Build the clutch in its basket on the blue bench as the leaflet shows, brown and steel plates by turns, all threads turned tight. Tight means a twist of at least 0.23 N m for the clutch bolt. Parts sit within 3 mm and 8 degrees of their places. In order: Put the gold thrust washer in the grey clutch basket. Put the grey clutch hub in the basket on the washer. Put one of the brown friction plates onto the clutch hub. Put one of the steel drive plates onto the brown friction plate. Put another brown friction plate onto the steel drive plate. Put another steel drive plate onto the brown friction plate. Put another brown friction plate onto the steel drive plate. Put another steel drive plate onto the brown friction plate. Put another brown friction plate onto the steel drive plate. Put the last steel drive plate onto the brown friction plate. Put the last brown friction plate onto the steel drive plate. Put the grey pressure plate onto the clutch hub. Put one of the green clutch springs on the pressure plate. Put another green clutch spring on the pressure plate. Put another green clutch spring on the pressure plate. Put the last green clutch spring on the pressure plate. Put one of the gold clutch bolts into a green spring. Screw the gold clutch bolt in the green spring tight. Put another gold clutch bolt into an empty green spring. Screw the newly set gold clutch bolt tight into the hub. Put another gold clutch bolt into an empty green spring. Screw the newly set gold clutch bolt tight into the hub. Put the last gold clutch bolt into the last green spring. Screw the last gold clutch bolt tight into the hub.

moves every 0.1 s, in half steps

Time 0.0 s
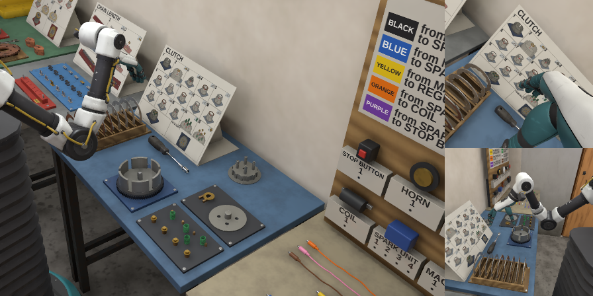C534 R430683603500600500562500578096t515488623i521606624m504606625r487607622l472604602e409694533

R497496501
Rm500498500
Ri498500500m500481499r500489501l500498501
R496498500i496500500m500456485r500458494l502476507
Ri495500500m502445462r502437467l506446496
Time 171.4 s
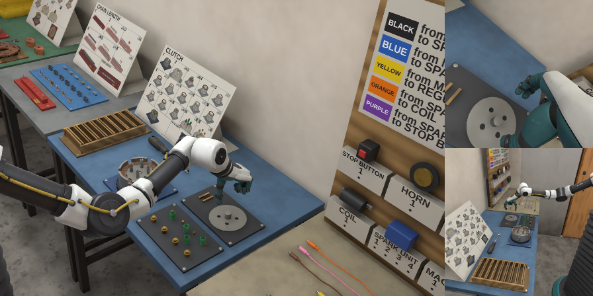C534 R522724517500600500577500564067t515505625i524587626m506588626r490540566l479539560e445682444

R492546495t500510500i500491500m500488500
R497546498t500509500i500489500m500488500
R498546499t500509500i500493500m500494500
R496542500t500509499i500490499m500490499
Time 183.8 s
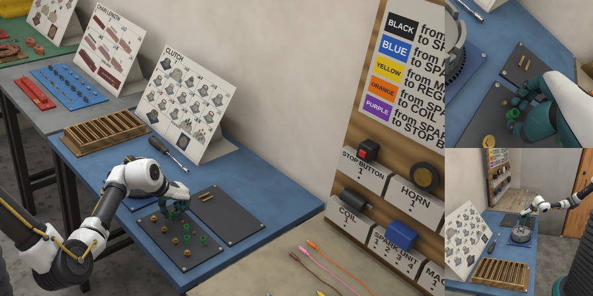C534 R480740513500600500577500564022t515528624i523565625m506566625r490540566l479539560e429699424

R498506499t500504499i500497499m500498499
Rt500501500i500499500m500499500
Rt500502500i500498500m500498500
Rt500502501i500497501m500496501
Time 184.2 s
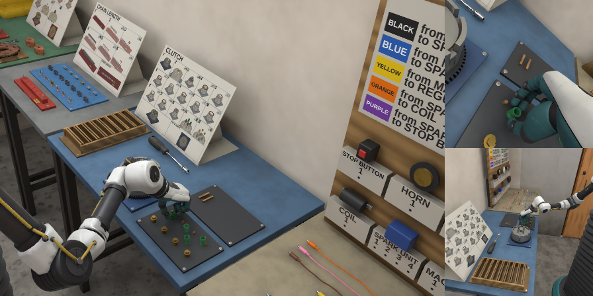C534 R480740513500600500577500564018t515531624i523563625m506563625r490540566l479539560e428699424

Rt500503500i500496500
R497498501t500504500i500494500m500495500
Rt500505500i500494500m500494500
Rt500499500i500498500m500494500
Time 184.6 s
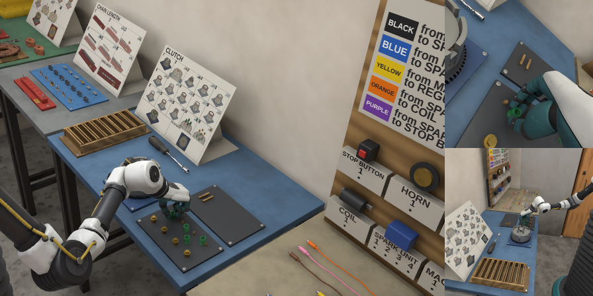C534 R480740513500600500577500564010t515533625i524558626m506558626r490540566l479539560e428699424

Rt500501499i500498499m500499499
Rt500506498i499496498m500499498r500500499l500500499
Rt501510497m500499498r500500497l501500497
Rt500507498
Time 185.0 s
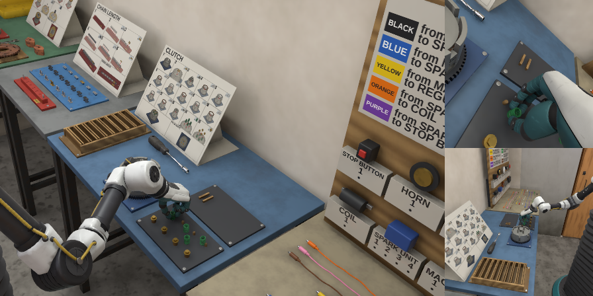C534 R480740513500600500577500564009t515534624i524558625m506557625r490540564l479539558e428699424

Rr500500497l501501497
Rm500497499r500500497l500500497
Rl500500498
Rt501506499r500500497l500501498
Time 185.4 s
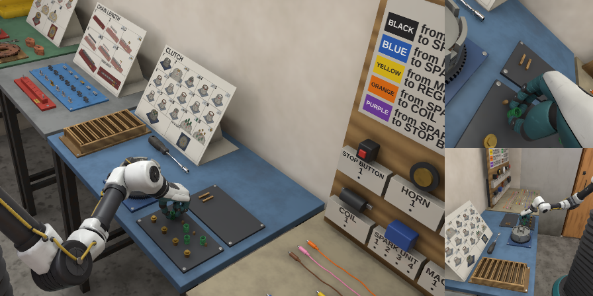C534 R480740513500600500577500564009t515534624i524558625m506557625r490540561l479539555e428699424

R499494502r500501498
R499482502t501507498
R497466501r499501498l500501499
R492452505502496501500
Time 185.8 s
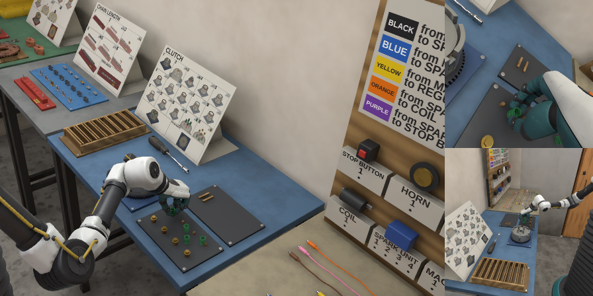C534 R480736513500600500577500564008t516534624i524558625m506557625r490541558l479541553e430698423

R486444515502488504500t500507498i499496499r500501498l500501499
R471446534506474506500
R460448552508462510500
R449450565509454513500i499495498r500501499l500500499
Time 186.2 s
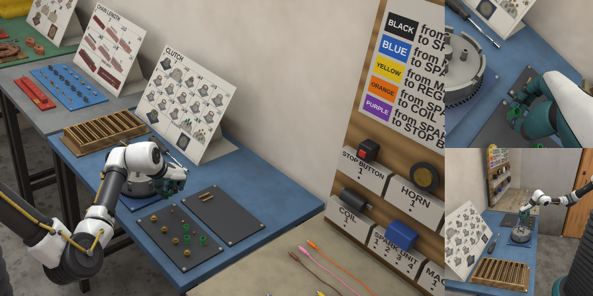C534 R473726521494600504562501579008t515535624i524558626m506557625r490542557l478542552e434695425

R449450569510450514500t500507498m500496498
R452456576509448515500
R458466580506450516500
R462474585506452516500
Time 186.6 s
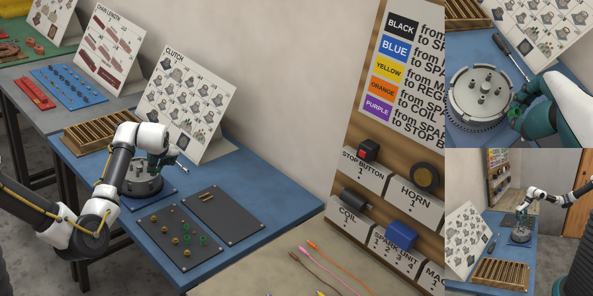C534 R463718538481598504529501596008t515534624i524557625m506557625r490543556l478541551e435694439

R470482581506456513500
R481494556504470509500
R488504530501484506500
R493506507502494501500
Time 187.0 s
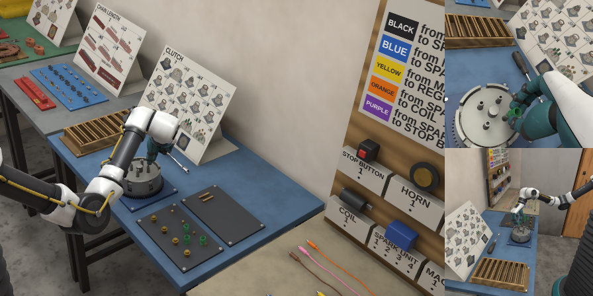C534 R460718548474597502510501599008t515534624i524557625m506557625r490543556l478541551e432692456

hold
hold
R498496499500500500500
hold
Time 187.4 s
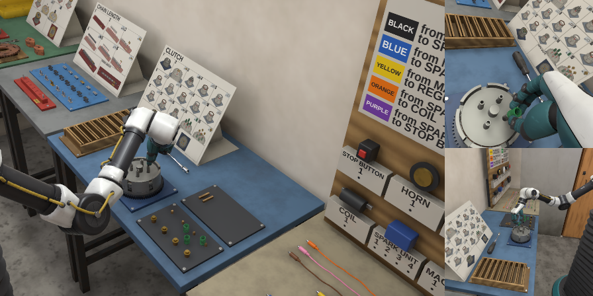C534 R460718548475597502510500600008t515534624i524557625m506557625r490543556l478541551e432692456

R497496501
hold
R496500500503502502500
R496506500504502505500
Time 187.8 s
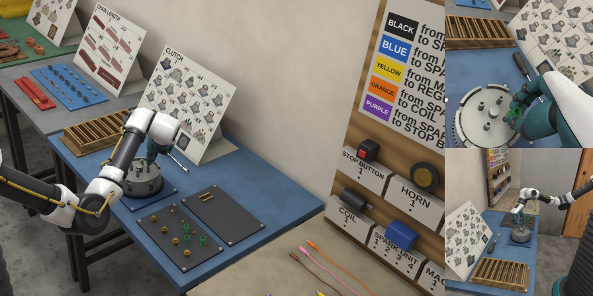C534 R459718548473596504510499599008t515534624i524557625m506557625r490543556l478541551e432692456

R496508500
R497504501502500501500
R496500500
R494498498
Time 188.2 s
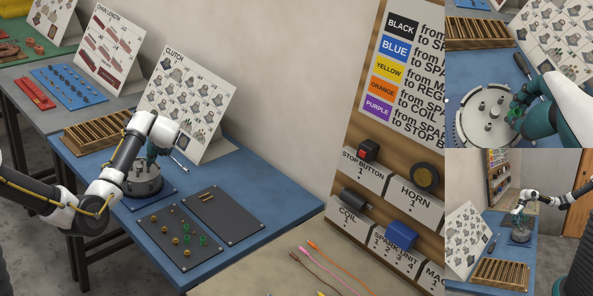C534 R459720548472596504510498599008t515534624i524557625m506557625r490543556l478541551e432692455

R491496499500500493500
R488496500499500483500
R488496500498500477500
R488498500497500475500
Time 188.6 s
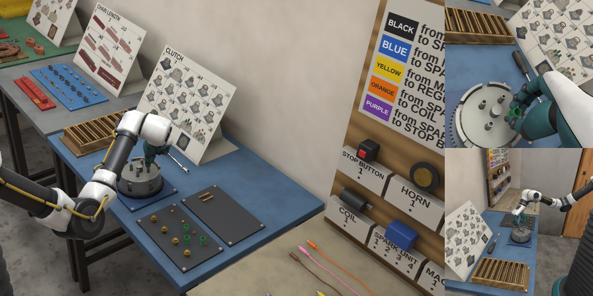C534 R458720548484599504510498599008t515534624i524557625m506557625r490543556l478541551e429695455

R490500501497500475500
R491500499498500477500
R493502500498500485500
R496502500
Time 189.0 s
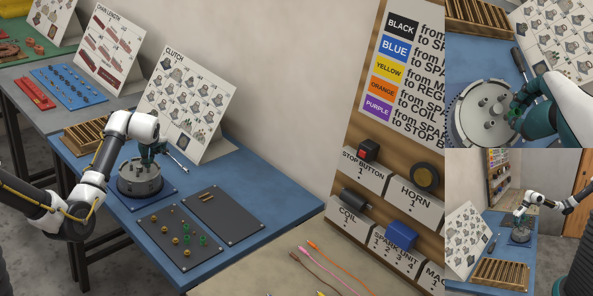C534 R457721549498600502510498599008t515534624i524557625m506557625r490543556l478541551e423698457

R498500499
hold
hold
hold
Rt501508498i500496499m500497499
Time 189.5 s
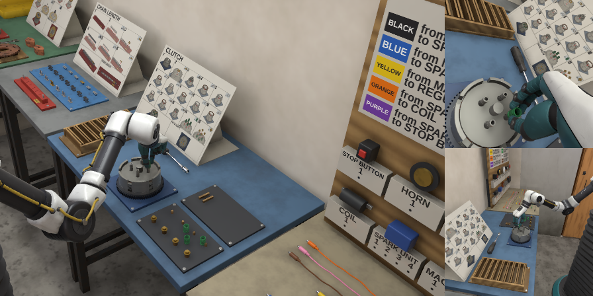C534 R458721549498600502510498599008t515534624i524557625m506557625r490543556l478541551e423698457

hold
R497496498
hold
hold
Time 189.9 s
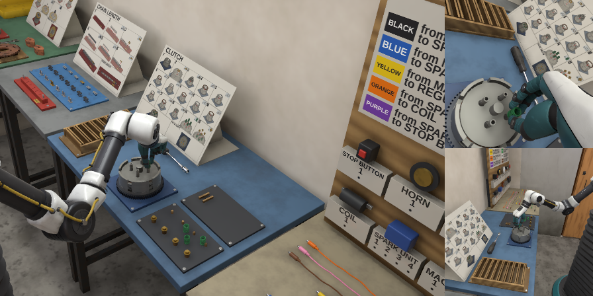C534 R458721548498600502510498599008t515535624i525557625m507557625r490543556l478541551e423698456

hold
R496504500
R496510500
R497516498
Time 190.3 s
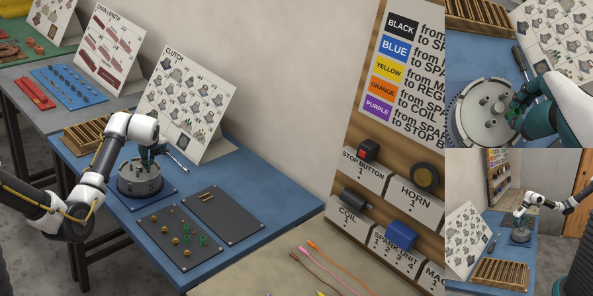C534 R457723548498600502510498599008t515535624i525557625m507557625r490543556l478541551e422699456

R497516498t501506498i499497499m500497499
Rt500502500i500499500m500499500
R496500500t500499500i500501500m500501500
Rt500497500i500503500m500503500
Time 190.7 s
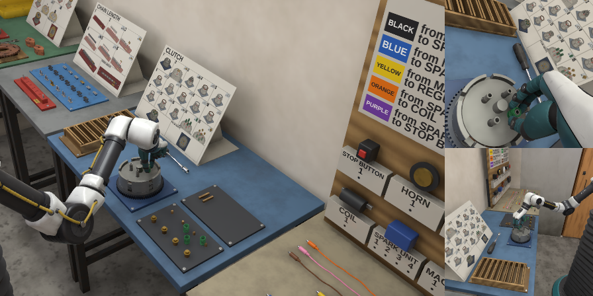C534 R458725548498600502510498599009t515534624i525558626m507558626r490543556l478541551e422699456

Rt500495500i500505500m500505500
Rt500494500i500507500m500507500r500499502l500499501
R498496499t500497500i499505500r500498506l501498505
Rr500499505l500499504
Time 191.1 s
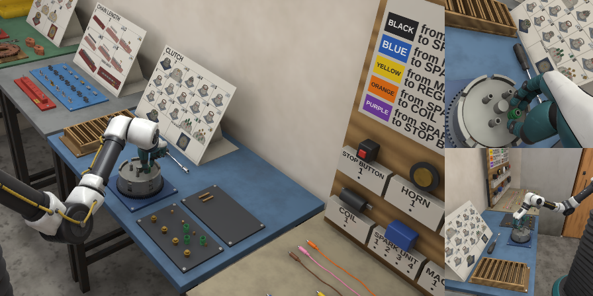C534 R457725548498600502510498599022t515528624i524564625m507565625r490542559l478540553e422699456

R498494499r500499503
R498478499r500500502l500500502
R502462494t500497500i500503500m500502500
R514462466500504500500r500500502
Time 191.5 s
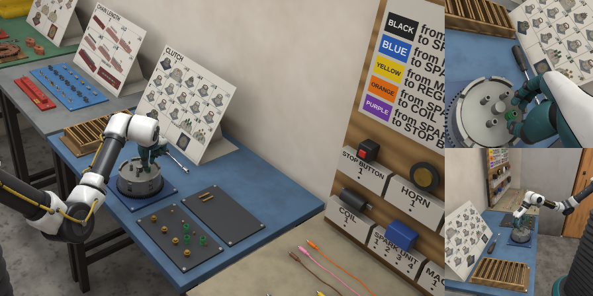C534 R458722548498600502510498599024t515528624i524566626m507566625r490541563l478540557e423699456

R527474434500510500500m500502500r500500502l500500502
R540490411498512499500i500501500
R549502403498512499500r500500502
R555516407498512499500l501500501
